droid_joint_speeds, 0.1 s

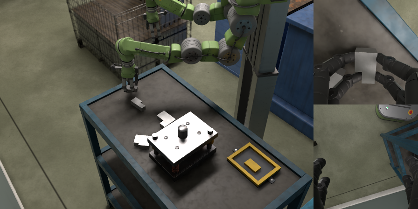R joints 16 -28 93 54 104 165 -11, 444 -300 1051, 0 0 -100, -17 99 0, 126, tips 18 -74 147, 18 74 147, -18 74 147, -18 -74 147. L joints -7 15 66 22 133 130 -148, 601 129 1009, 0 -1 -100, -31 -95 1, 28, tips 18 22 146, 18 -22 146, -18 -11 146, -18 21 146. Torso joints 791. Base. Camera 543 1491 2152, -4 -73 -69, -99 10 -5

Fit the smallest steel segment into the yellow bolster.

[0.00, 0.01, 0.00, -0.01, 0.00, 0.00, 0.00, 0.00, 0.000, 0.000, 0.000, 0.000, 0.000, 0.000, 0.000, 0.000, 0.000, 0.000, 0.000, 0.000, 0.26, -0.21, 0.62, -0.13, -0.37, 0.53, -0.13, 0.89, 0.000, 0.000, 0.000, 0.000, 0.000, 0.000, 0.000, 0.000, 0.000, 0.000, 0.000, 0.000, -0.001, 0.000, 0.000, 0.00]
